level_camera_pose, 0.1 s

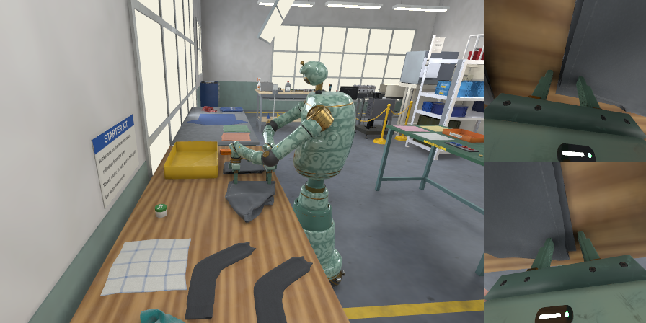R 183 703 1497, 1 99 -10, -7 10 99, 47. L -26 703 1488, 0 100 -9, 7 -9 -99, 47. Base. Camera 1518, 1 36 93, 100 -2 0
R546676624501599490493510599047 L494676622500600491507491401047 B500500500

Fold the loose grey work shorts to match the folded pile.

R546676623500599488493512599040 L494676620500599489507489401040
